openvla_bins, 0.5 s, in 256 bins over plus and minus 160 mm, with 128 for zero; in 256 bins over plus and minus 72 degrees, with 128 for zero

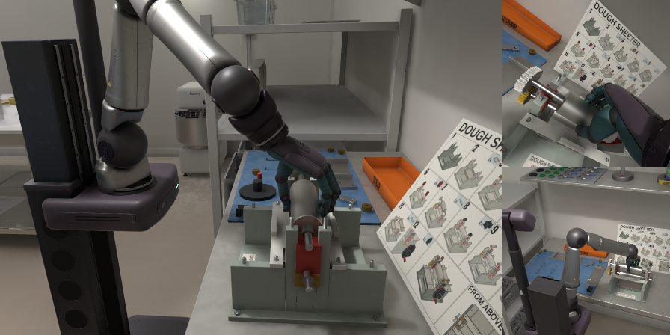R 95 65 672, 3 92 39, 100 0 -7, 43, tips 14 18 124, 21 76 125, 4 77 125, -13 77 122, -28 75 109. Base. Camera 439, -2 -94 -34

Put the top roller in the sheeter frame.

128 133 130 124 128 128 75 128 128 128 128 128 128 128 128 128 128 128 128 128 128 128 128 128 128
